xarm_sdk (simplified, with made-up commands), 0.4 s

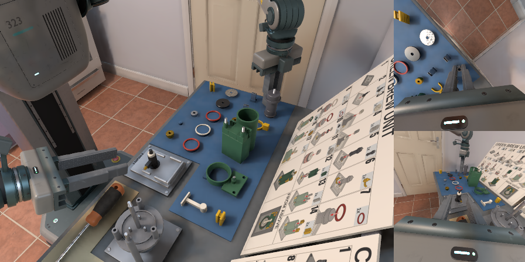R 452 -153 86, 39 85 -35, 91 -42 0, 46. L 654 284 17, 0 0 -100, 55 83 0, 14. Camera 808 -386 538, -38 61 -70, 87 49 -4
right.set_servo_cartesian([452.2, -152.9, 85.8, 179.8, -69.8, 65.4])
right.set_gripper_position(303)
left.set_servo_cartesian([654.5, 283.9, 16.6, 180.0, -0.1, 146.5])
left.set_gripper_position(93)

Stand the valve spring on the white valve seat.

right.set_servo_cartesian([452.2, -152.8, 85.8, 179.7, -69.9, 65.5])
left.set_servo_cartesian([654.8, 284.0, 72.5, 180.0, -0.1, 146.5])
left.set_gripper_position(26)
